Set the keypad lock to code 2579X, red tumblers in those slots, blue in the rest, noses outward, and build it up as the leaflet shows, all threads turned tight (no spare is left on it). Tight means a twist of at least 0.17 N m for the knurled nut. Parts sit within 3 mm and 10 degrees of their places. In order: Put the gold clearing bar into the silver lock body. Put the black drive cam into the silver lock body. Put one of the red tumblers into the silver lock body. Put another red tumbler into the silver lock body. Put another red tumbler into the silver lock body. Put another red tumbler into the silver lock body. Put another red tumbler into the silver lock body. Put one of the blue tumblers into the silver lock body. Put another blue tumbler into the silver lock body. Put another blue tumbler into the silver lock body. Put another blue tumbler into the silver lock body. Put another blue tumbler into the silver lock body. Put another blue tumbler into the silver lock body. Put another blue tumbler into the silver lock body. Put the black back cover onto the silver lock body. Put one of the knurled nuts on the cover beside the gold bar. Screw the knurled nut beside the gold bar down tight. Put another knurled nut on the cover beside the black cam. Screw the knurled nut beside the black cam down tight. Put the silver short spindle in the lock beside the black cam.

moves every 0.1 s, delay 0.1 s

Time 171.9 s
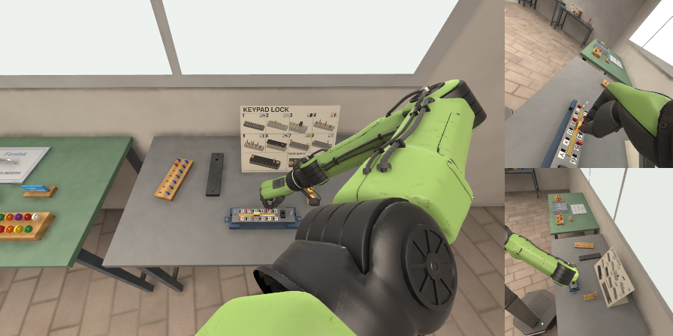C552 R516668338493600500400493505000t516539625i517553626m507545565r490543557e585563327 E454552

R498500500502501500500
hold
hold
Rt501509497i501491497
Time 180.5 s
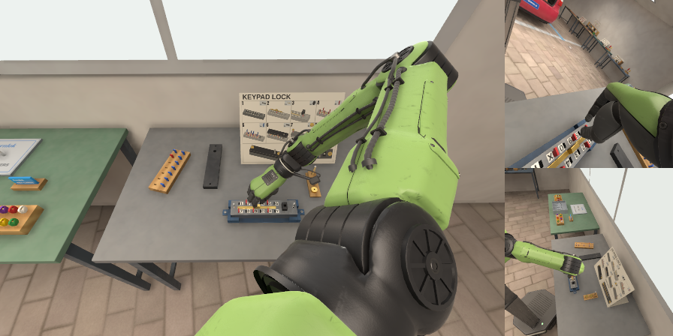C552 R507657335480598502419484443004t515533624i516560625m507544574r490540566e570552338 E454552

R497493510504482498500
R498494509503485498500
R498496508503490498500
R499498505502495498500
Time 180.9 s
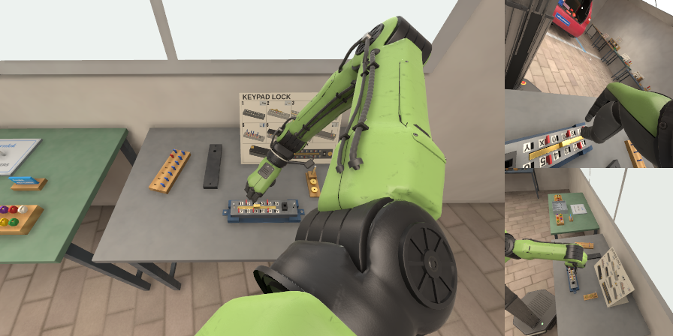C552 R506654338482598502436489424004t515533624i516560625m507544574r490540566e558545343 E454552

hold
hold
hold
B503500502
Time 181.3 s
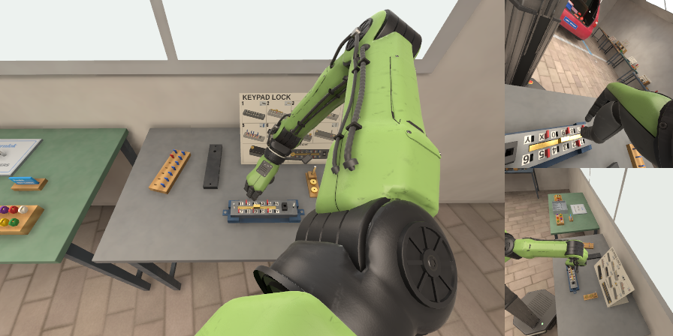C552 R505653339483599503439492421004t515533624i516560625m507544574r490540566e555544344 E454552

B512500509
B525500519
B537501529
B548502537
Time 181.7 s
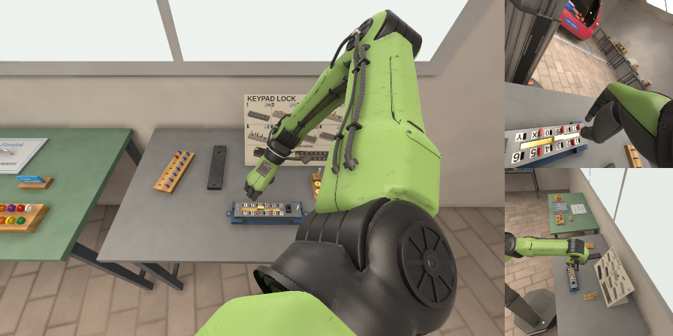C552 R505653340483598503439492421004t515533624i516560625m507544574r490540566e553544346 E454552

R496501502 B557502543
B563502546
B565503549
B565503551
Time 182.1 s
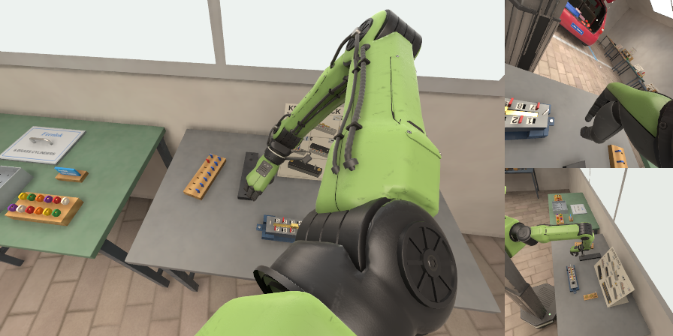C552 R505653339483599503439492421004t515533624i516560625m507544574r490540566e555544344 E454552

B562503547
B556502542
B548502536
B537501529
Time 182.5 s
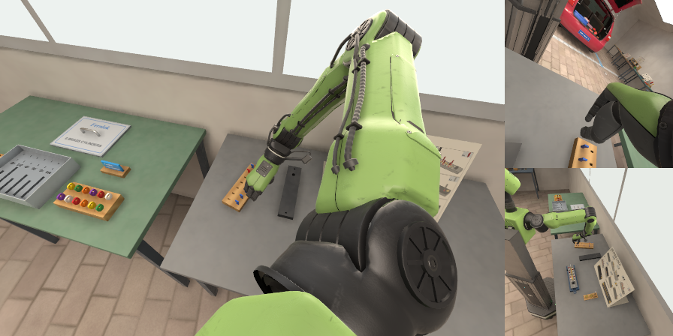C552 R506654339483599502439492421004t515533624i516560625m507544574r490540566e556544343 E454552

B525501519
B512500509
R503499498
hold
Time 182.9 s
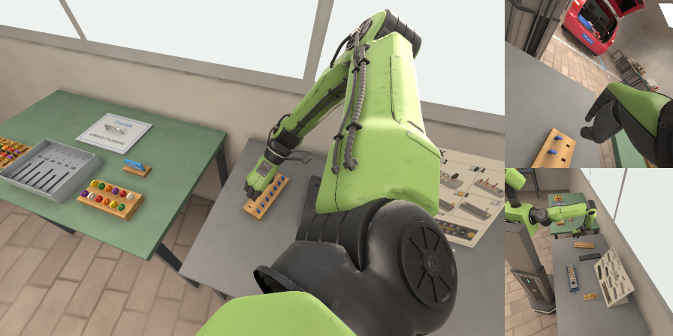C552 R506654339484599502439492421004t515533624i516560625m507544574r490540566e556544343 E454552

hold
hold
hold
R500501501 B500500500
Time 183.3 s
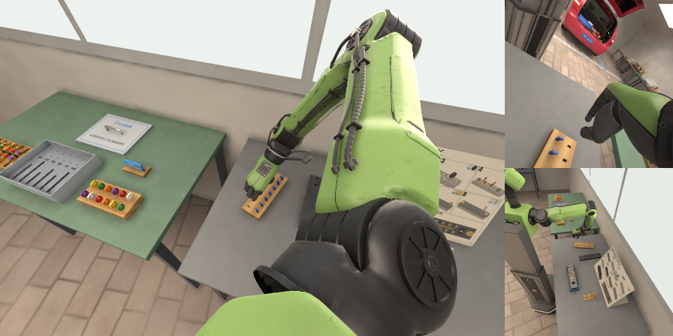C552 R505653340483599503439492421004t515533624i516560625m507544574r490540566e555544344 E454552

R502500501
R502500501
hold
hold
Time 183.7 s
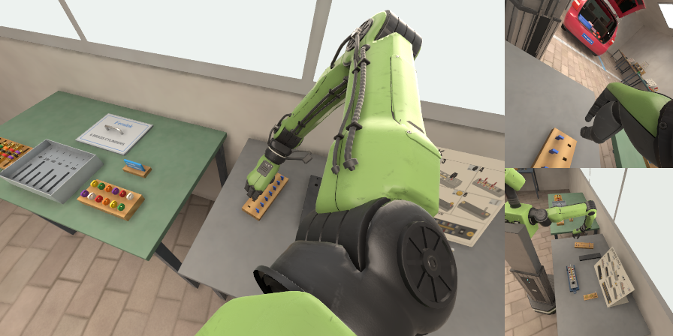C552 R506654340483599503439492421004t515533624i516560625m507544574r490540566e555544344 E454552

hold
hold
hold
R500505499e500505500
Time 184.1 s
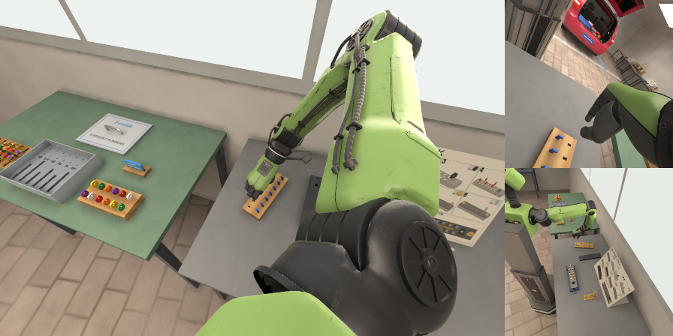C552 R506654340483599503439492421004t515533624i516560625m507544574r490540566e555544344 E454552

R500513500e500513500
R500521500e500520500
R499526501e500523500
R499529500e500524500
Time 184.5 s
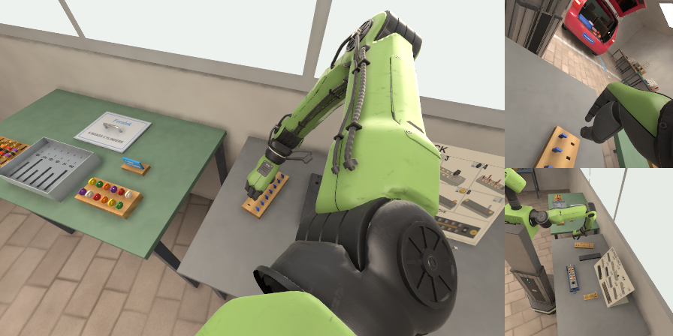C552 R506654340483599503439492421004t515533624i516560625m507544574r490540566e555544344 E454552

R499527500e500523500
R498524500e500523500
R498520501e500522500
R498512501e500515500
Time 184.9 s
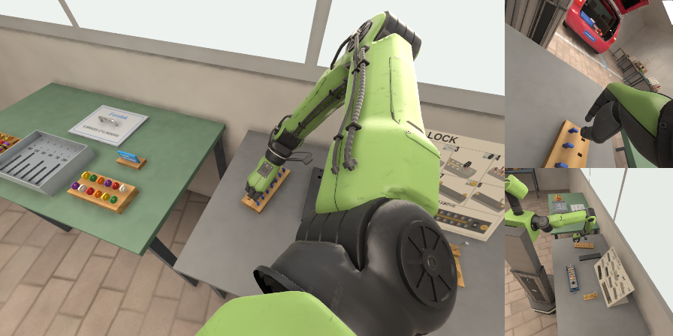C552 R506655340484599504439493421004t515533624i516560625m507544574r490540566e555544344 E454552

hold
hold
hold
hold
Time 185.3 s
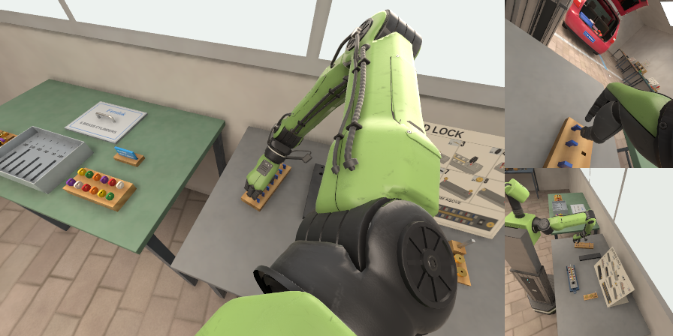C552 R506653340483599503439492421004t515533624i516560625m507544574r490540566e555544344 E454552

hold
R500503500
R500509499e501509500
R500516499e500516500
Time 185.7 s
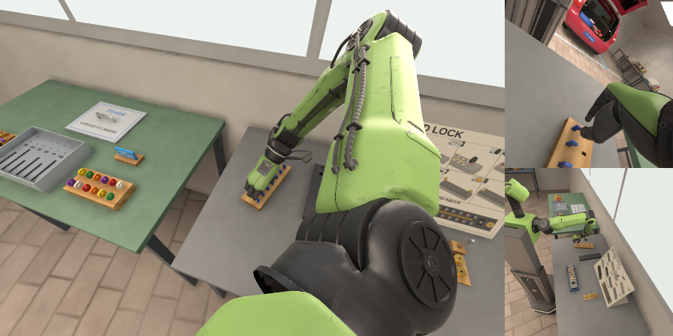C552 R506654340483599503439492421004t515533624i516560625m507544574r490540566e555544344 E454552

R500517500e500517500
R500512501e500512500
hold
hold
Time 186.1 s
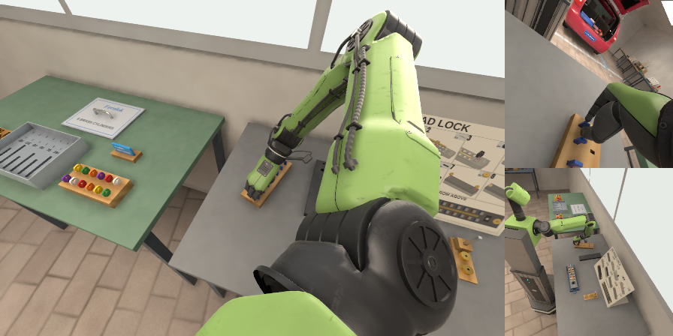C552 R506654340483599503439492421004t515533624i516560625m507544574r490540566e555544344 E454552

hold
hold
hold
Rt500505500i500496500
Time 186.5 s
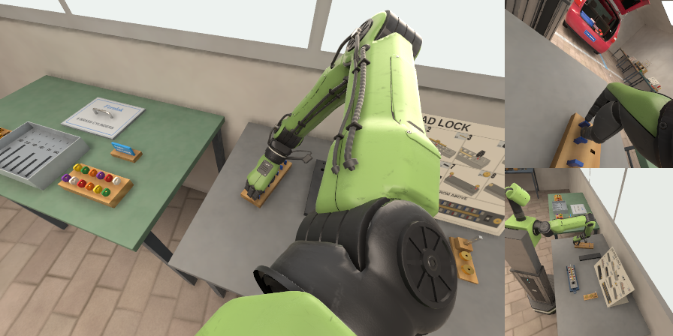C552 R506654340483599503439492421004t515533624i516560625m507544574r490540566e555544344 E454552

hold
Rt500505500i500495500
Rt500505500i500495500
Rt500505500i501495500
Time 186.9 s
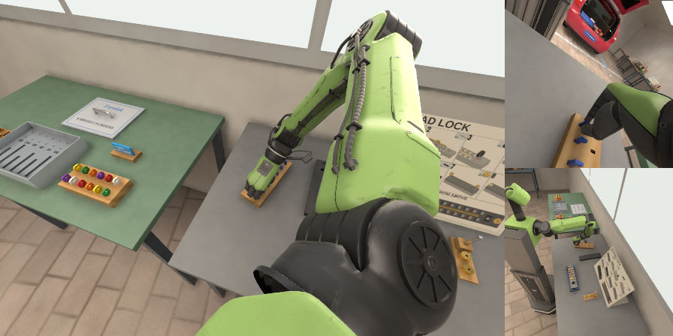C552 R506654340483599503439492421000t515538625i516556626m507544574r490540566e555544344 E454552

Rt500501499i500498499
Rt501505498i501494498m500500498r500500499
Rt501507497i501492497m500500497r500500497
Rt501508497m500500497
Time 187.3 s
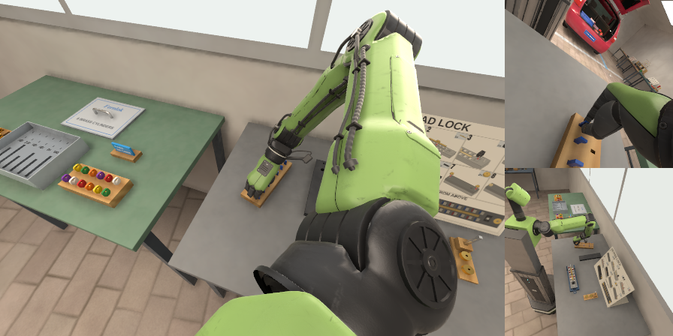C552 R506654340483599503439492421000t515539624i516554626m507544573r490540565e555544344 E454552

Rm500500497r500500497
Rt501507498m500500497r500500497
Rm500500497r500500497
hold
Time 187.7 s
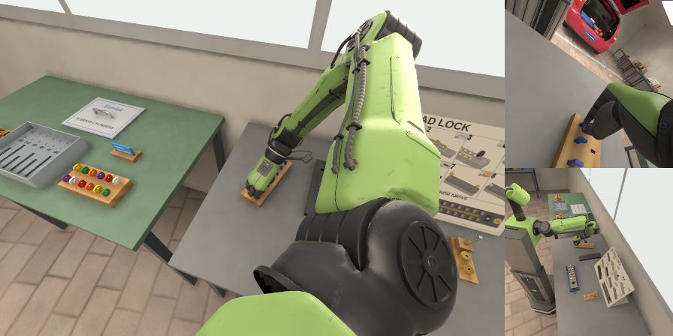C552 R506654340483599503439492421000t515539624i516554626m507544569r490540561e555544344 E454552

R500498500m500500497r500501498
R500492500e500492500
R500484499e500484500
R500476499m500501498r500501498e500478500
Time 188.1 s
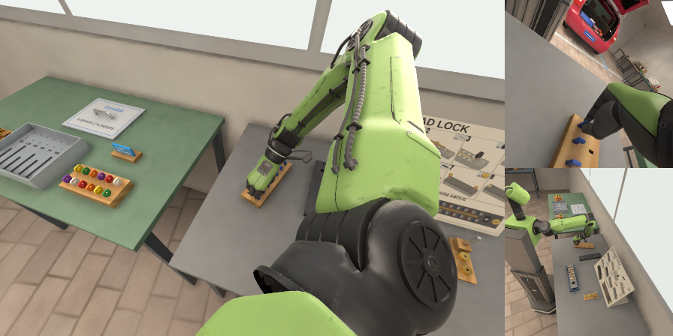C552 R506654340483599503439492421000t515539624i516554626m507544566r490541559e555544344 E454552

R500472499e500476500
R500472500e500476500
R501475500e500477500
R501482499e500480500
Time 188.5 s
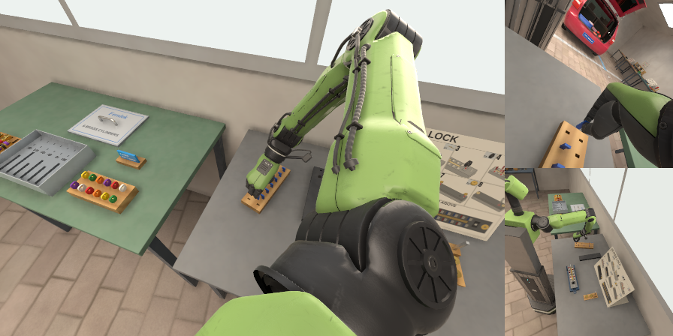C552 R505653340483598502439491421000t515539624i516554626m507545565r490542557e555545344 E454552

R501491499e500489500
hold
hold
hold
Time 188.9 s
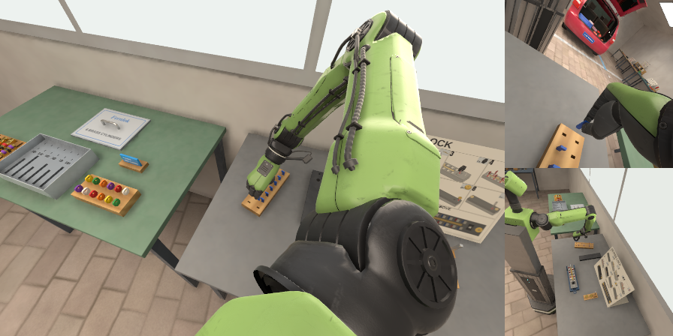C552 R506654340483599503439492421000t515539624i516554626m507545565r490542557e555544344 E454552

hold
B500500499
B495500493
B486500479
B474501463
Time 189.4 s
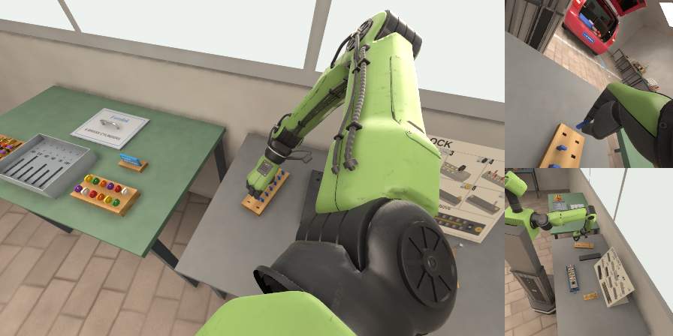C552 R506654340483599503439492421000t515539624i516554626m507545565r490542557e556544344 E454552

R504499497 B464502448
R505499497 B456502438
B452503432
B450503428
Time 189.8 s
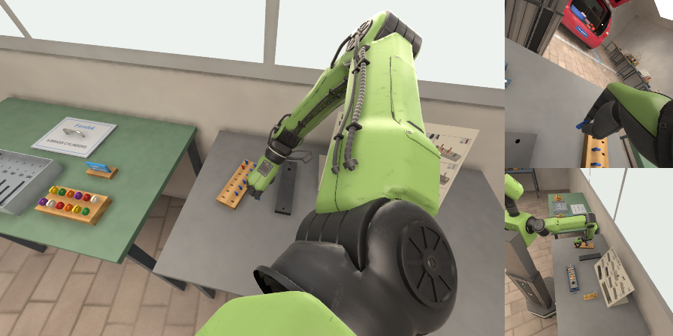C552 R506654340483599503439492421000t515539624i516554626m507545565r490542557e555544344 E454552

B450503429
B454503435
B460502443
B468502455
